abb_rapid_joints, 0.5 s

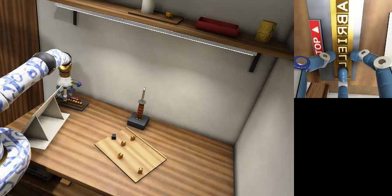R joints -15 74 36 47 -37 67 -130, 620 299 48, 0 1 -100, -99 13 0, 31, tips 0 -24 147, 20 12 147, -21 12 146. Torso joints 554. Base. Camera -107 -688 801, 75 43 -50, 57 -80 17
MoveAbsJ [-14.7,74.3,36.0,46.8,-37.5,67.3,-130.1], vmax, fine, tool0;
g_MoveTo 31.3;
Set_thumb [0.0,-23.7,146.5];
Set_index [20.2,11.6,146.7];
Set_middle [-20.9,11.8,146.4];
Set_torso [554.0];
Set_base [0.0,0.0,0.0];

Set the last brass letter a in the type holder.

MoveAbsJ [-8.4,68.4,35.2,57.0,-36.3,63.8,-125.6], vmax, fine, tool0;
g_MoveTo 29.8;
Set_thumb [0.0,-22.8,147.2];
Set_index [20.1,11.0,146.3];
Set_middle [-19.5,11.6,146.6];
Set_base [0.0,0.2,0.0];
